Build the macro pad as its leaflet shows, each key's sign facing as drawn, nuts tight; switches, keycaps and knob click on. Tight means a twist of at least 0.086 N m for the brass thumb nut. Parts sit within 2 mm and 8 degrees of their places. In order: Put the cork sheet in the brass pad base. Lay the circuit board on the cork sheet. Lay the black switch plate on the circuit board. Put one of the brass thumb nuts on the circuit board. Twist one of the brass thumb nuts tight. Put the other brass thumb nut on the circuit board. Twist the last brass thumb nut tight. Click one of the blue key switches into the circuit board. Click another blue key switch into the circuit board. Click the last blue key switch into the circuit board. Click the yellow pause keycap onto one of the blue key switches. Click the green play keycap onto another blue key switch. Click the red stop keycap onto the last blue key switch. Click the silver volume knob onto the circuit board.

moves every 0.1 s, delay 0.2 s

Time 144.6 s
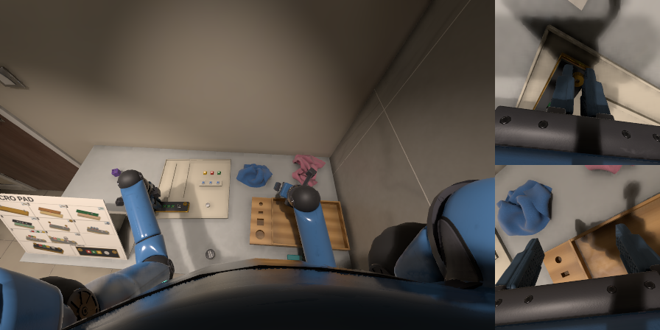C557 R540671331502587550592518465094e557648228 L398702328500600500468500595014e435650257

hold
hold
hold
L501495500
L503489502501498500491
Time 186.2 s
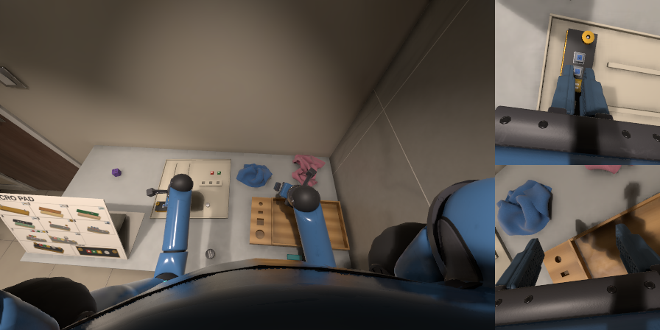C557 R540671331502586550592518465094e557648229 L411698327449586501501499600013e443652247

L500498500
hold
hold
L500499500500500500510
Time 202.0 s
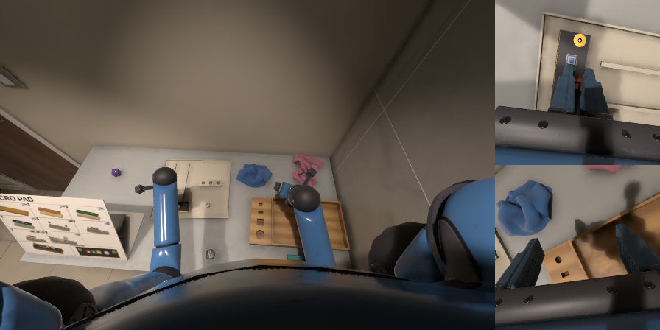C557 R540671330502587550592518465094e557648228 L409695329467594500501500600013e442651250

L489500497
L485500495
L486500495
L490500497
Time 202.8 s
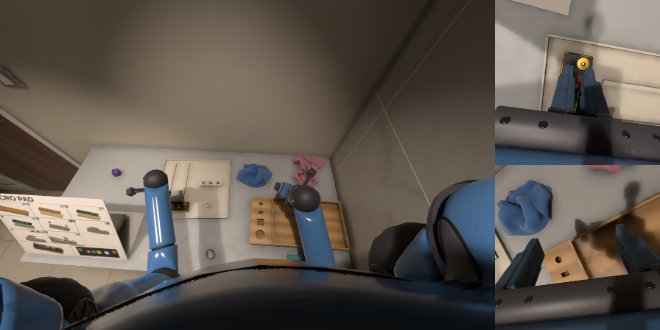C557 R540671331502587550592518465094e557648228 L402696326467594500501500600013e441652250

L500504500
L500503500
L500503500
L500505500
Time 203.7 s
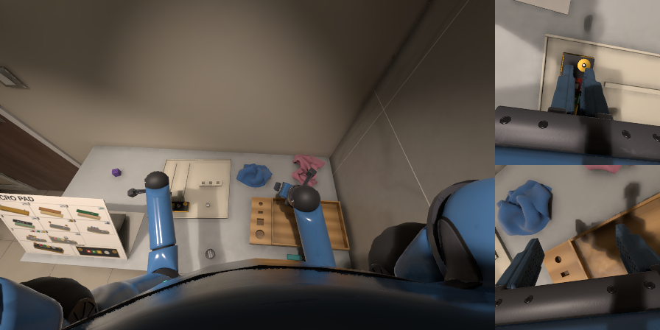C557 R540671331502586550592518465094e557648229 L401698327466594501501500600013e441652250

L500502500
L500500500
L500498500
hold
hold
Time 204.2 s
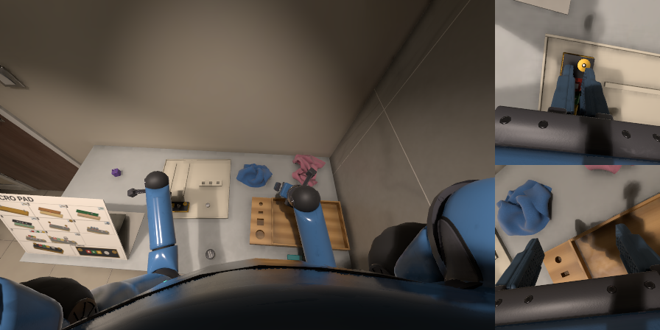C557 R540671330502587550592518465094e557648228 L402698326467594500501500600013e441652249

L500499500500500500510
L500500500500500500509
hold
hold
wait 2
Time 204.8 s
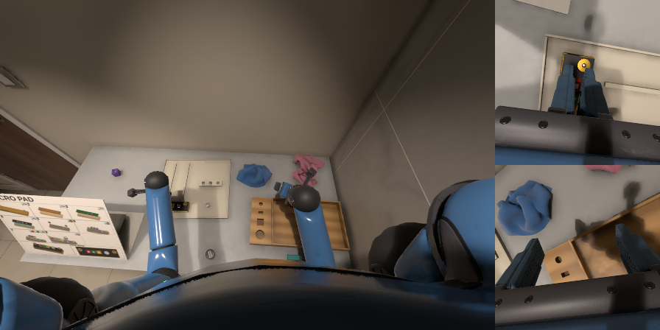C557 R540671331502587550592518465094e557648229 L402698326467594500501500600023e441652249

hold
hold
L503494500500502500506
L508489501500505501500
L521489502500513502500
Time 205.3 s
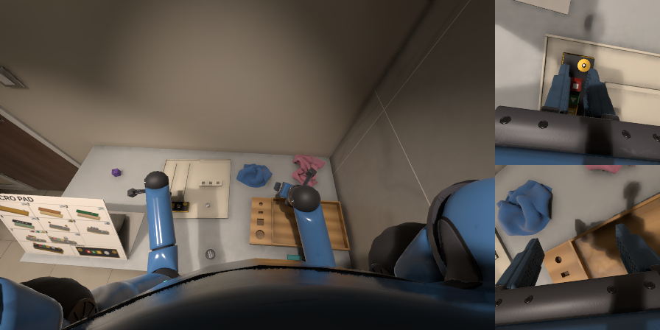C557 R540671331502587550592518465094e557648228 L402697326467594501502500600022e441652249

L536492503500522502500
L549496505501530503500
L556499506502535504500
L559500506502537504500
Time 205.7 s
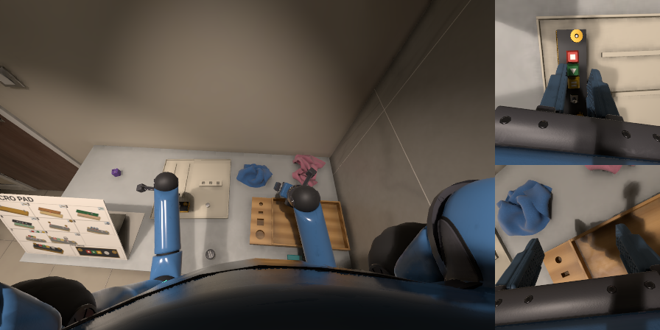C557 R540671331502587550592518465094e557648228 L417694328465593512533500594028e444652242

L559501506503536503500
L554505505503534502500
L547508505503530501500
L533509504502521500500
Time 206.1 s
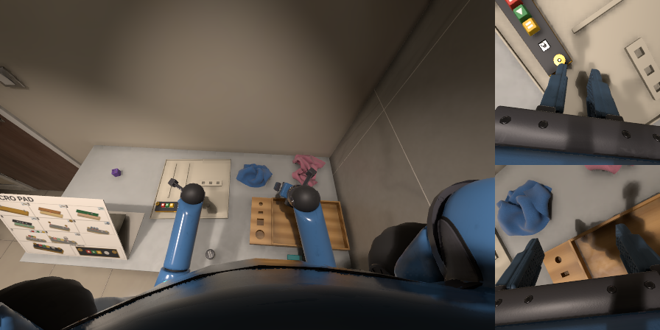C557 R540671331502587550592518465094e557648229 L442694330472590533577501563028e443652233

L519508502501511500500
L508505501501505500500
L502502500
hold
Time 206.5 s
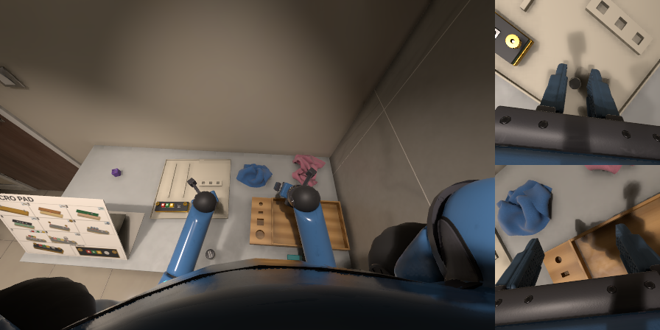C557 R540671331502587550592518465094e557648228 L452697332479589541589500545028e442652231

hold
L500503500
L500507500
L500511500
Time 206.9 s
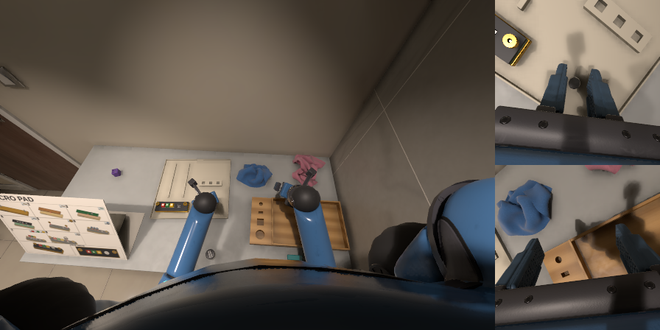C557 R540671331502587550592518465094e557648229 L452698331479589541589500545028e442652231

L500514500
L500511500
L500506499
hold
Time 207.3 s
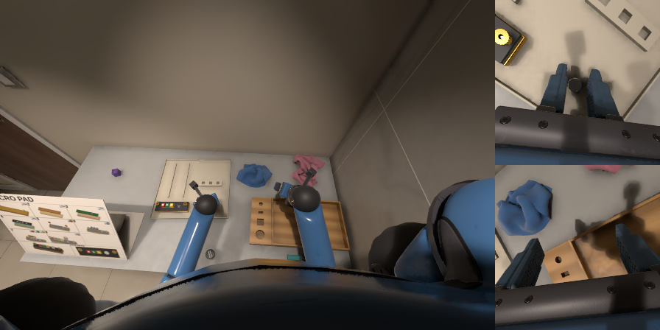C557 R540671331502587550592518465094e557648228 L452703331479589541589500545028e442652231

L500500500
L500499500499500500472
hold
hold
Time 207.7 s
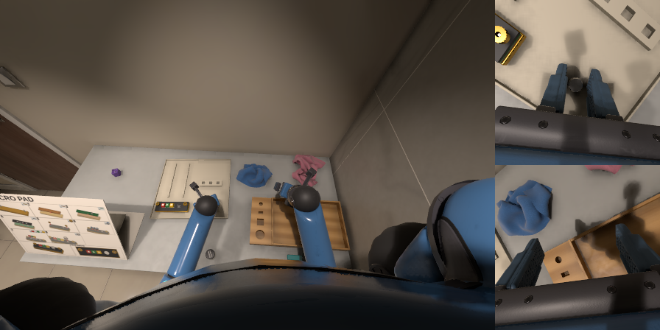C557 R540671331502587550592518465094e557648229 L452704331479589540589500545028e441652231

L500500500
hold
hold
hold
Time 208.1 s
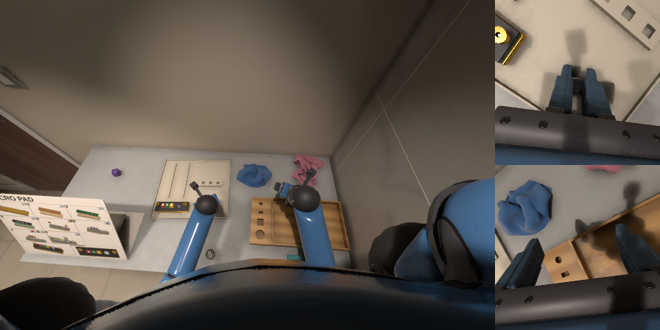C557 R540671331502587550592518465094e557648228 L452704331479589540589500545017e442652231

hold
L500495500
L498488500
L490481498500497500500
L480476496500493500500
L467480493500488500500
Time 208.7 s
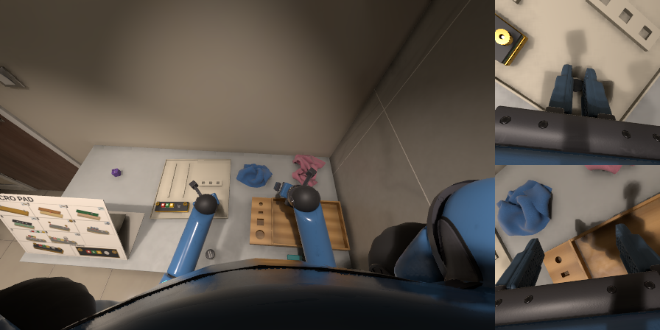C557 R540671331502587550592518465094e557648228 L452701331479589540589500545017e442652231

L456488490500484500500
L453495489500483500500
L456499490499484501500
L468500493499488501500
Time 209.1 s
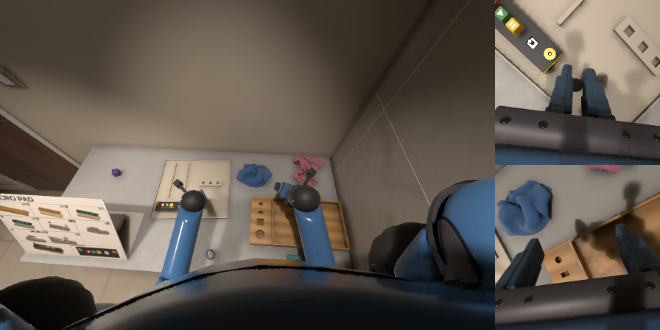C557 R540671331502587550592518465094e557648228 L436693328473590535578499562017e443652228

L481500496500493501500
L491500498500497501500
hold
hold
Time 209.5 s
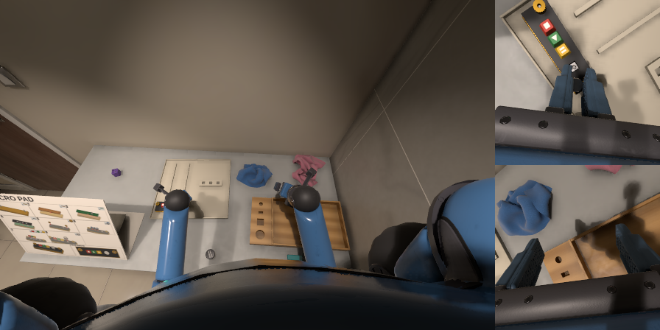C557 R540671331502587550592518465094e557648228 L424693325467590530568500573017e444652228

hold
L498500502
L495500504
L493501506
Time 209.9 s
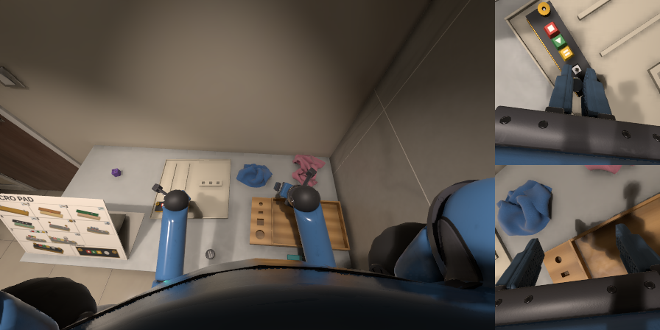C557 R540671331502587550592518465094e557648229 L423693325467589530568501574017e444652229

L491501507
L494501506
L497502503
L499504500
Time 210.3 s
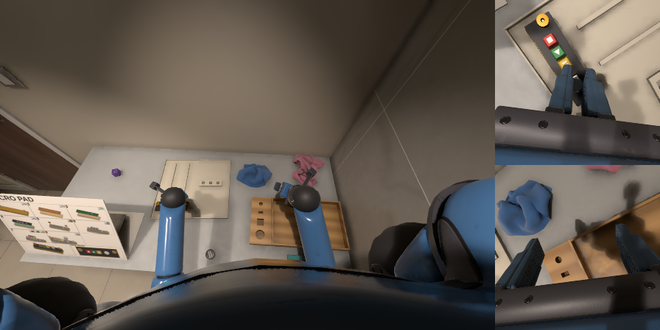C557 R540671331502587550592518465094e557648228 L420693328467590530568501574017e445652231

L500506500
L500507500
L500506500
L500505500
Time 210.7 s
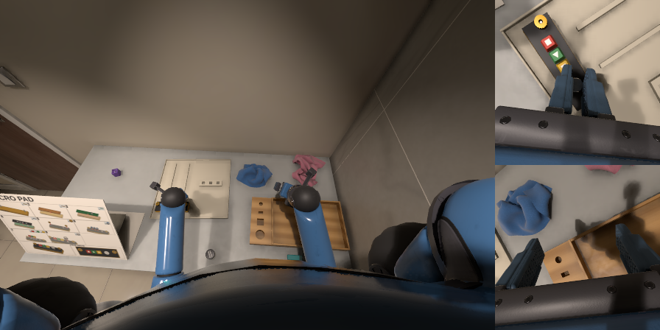C557 R540671331502587550592518465094e557648229 L419696328467589530568501574017e444652232

L500503500
L500504499
L500505499
L500507500
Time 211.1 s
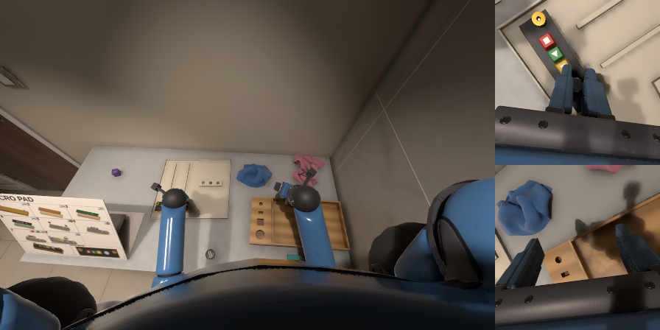C557 R540671331502587550592518465094e557648229 L419697328467589530568501573017e444652231

L500508500
hold
hold
L500505500
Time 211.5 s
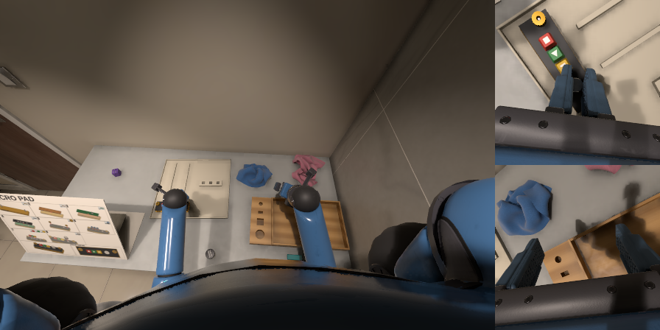C557 R540671331502586550592518465094e557648229 L419698329466589530568501573017e444652232

L500503500
L500500500
L500498500
hold
hold
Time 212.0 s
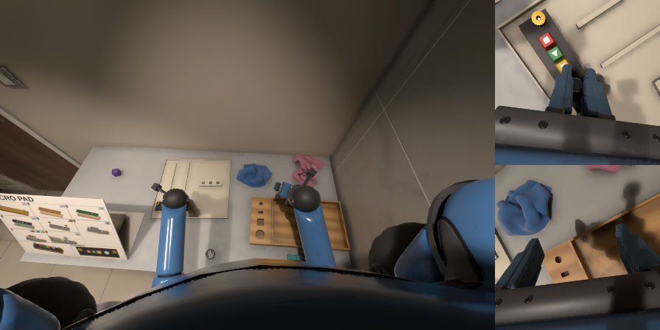C557 R540671331502587550592518465094e557648229 L420698328467589530568501573017e445652231

hold
L500499500500500500510
L500500500500500500506
hold
hold
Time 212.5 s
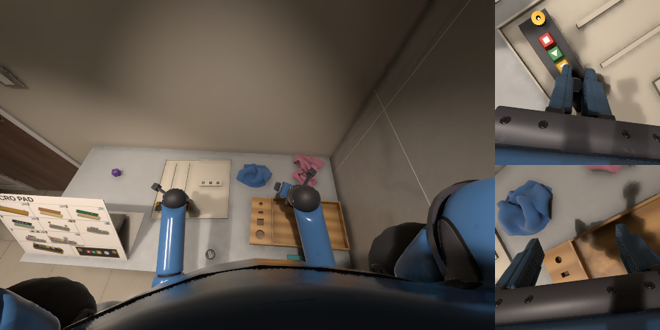C557 R540671331502587550592518465094e557648228 L420698328467590530568501574017e445652231

hold
hold
hold
L500496500
L500490500500500500540
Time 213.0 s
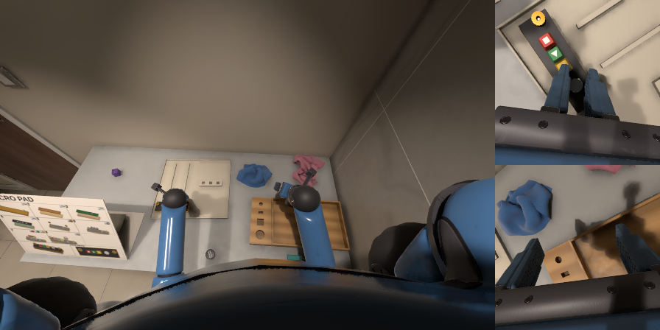C557 R540671331502587550592518465094e557648228 L419698328467589530568501574023e445652231

L500480500500500500540
L500473499500501500540
L501470497498506502540
L502470494495512504540
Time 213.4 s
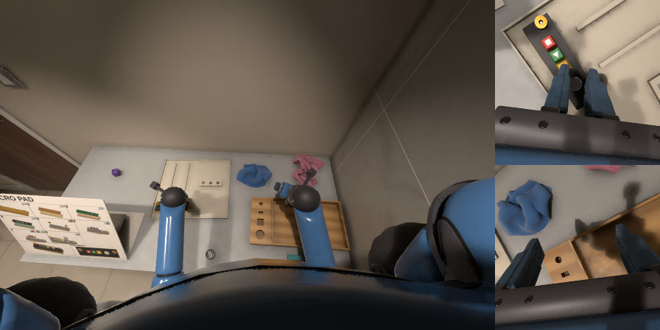C557 R540671331502587550592518465094e557648228 L420691328467589530568501573031e445652232

L503477491493518507540
L504486490492522508531
L503494491493519507500
L501499494495512504500
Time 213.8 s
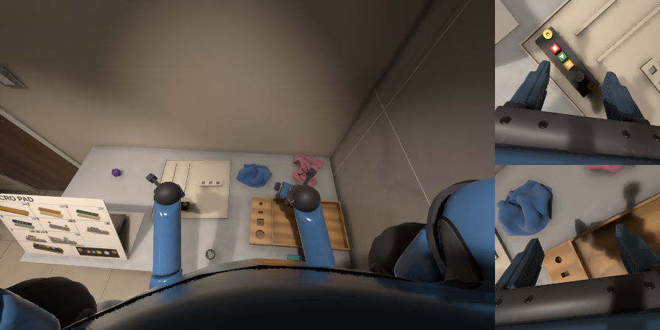C557 R540671331502587550592518465094e557648228 L421680325466589530582512556082e444652231

L501500498498506502500
hold
L500500500
hold
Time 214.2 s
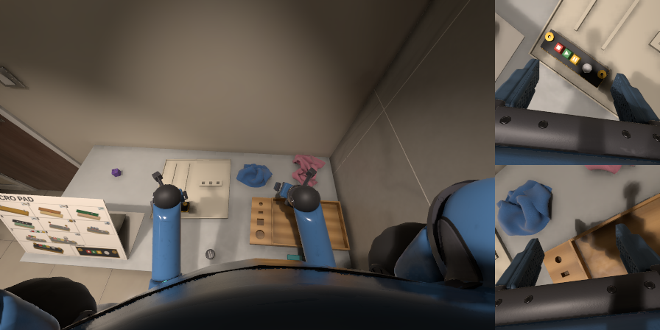C557 R540671331502587550592518465094e557648229 L421679323466589531589520541094e444652229

hold
hold
hold
hold
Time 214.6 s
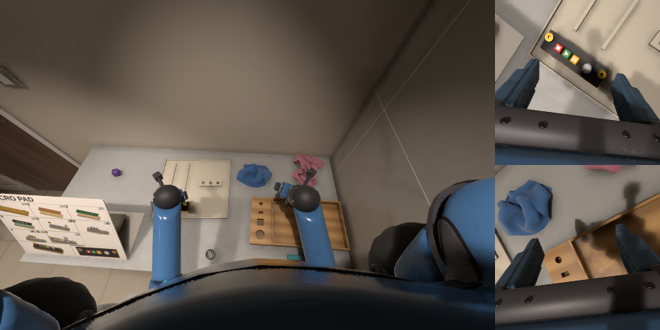C557 R540671331502587550592518465094e557648228 L421679323466589531589520541094e444652229

hold
hold
hold
hold
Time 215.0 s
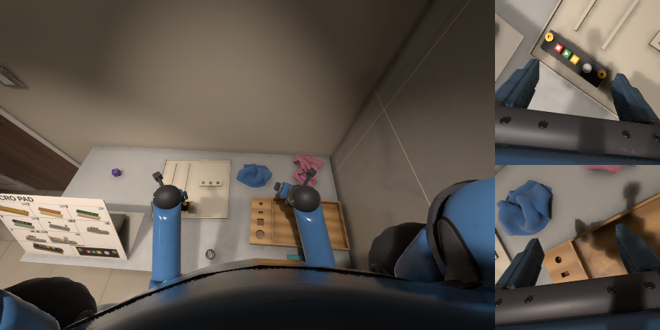C557 R540671331502587550592518465094e557648228 L421679323466589530589520541094e444652229

done
